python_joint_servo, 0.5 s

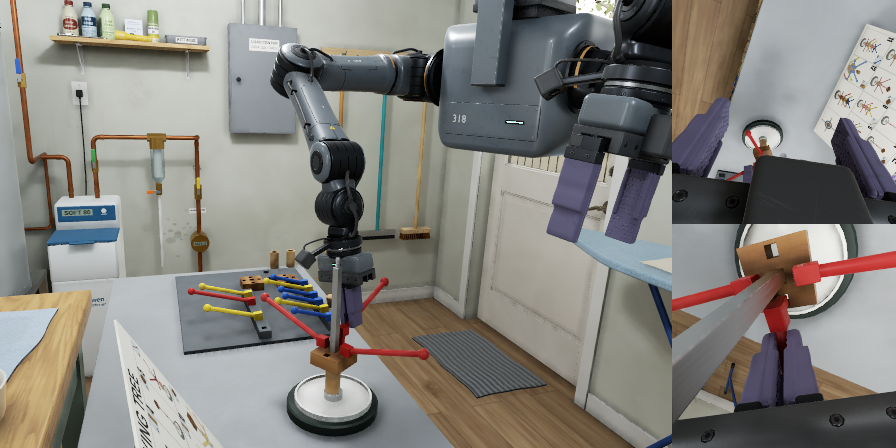R joints 92 11 -125 92 -46 5 -19, 448 -10 157, -4 18 -98, 17 -97 -18, 8. L joints 135 55 -137 94 -72 24 -155, 522 413 434, 12 -10 -99, 98 -15 14, 94. Torso joints 780. Base. Camera 1037 610 550, -64 -73 -24, -76 65 4
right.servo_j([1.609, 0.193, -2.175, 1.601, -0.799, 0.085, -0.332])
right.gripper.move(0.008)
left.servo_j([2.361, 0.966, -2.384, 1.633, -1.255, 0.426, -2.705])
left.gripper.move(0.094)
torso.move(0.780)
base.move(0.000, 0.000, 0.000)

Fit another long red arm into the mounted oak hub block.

right.servo_j([1.595, 0.189, -2.180, 1.590, -0.792, 0.079, -0.338])
right.gripper.move(0.000)
